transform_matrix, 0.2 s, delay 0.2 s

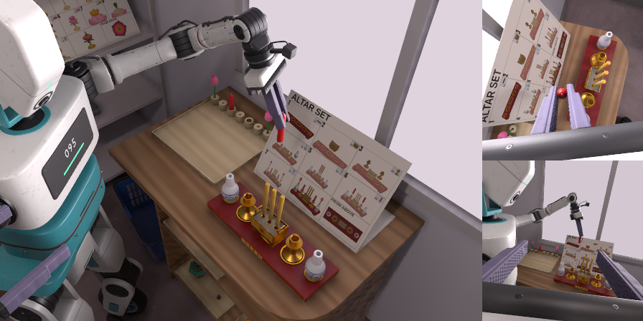R 221 -259 481, 37 92 -7, 93 -38 -4, 128. L 582 250 347, 35 -10 -93, -26 -96 0, 17. Camera 629 -614 1089, -12 68 -72, 98 18 0
right matrix: 0.066 0.925 0.374 0.221 0.049 -0.377 0.925 -0.259 0.997 -0.043 -0.070 0.481; gripper: 0.128
left matrix: 0.900 -0.263 0.349 0.582 -0.244 -0.965 -0.096 0.250 0.362 0.001 -0.932 0.347; gripper: 0.017

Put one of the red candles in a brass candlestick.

right matrix: 0.066 0.925 0.373 0.221 0.049 -0.377 0.925 -0.259 0.997 -0.043 -0.070 0.481
left matrix: 0.834 -0.446 0.326 0.618 -0.413 -0.895 -0.167 0.157 0.367 0.004 -0.930 0.348; gripper: 0.015
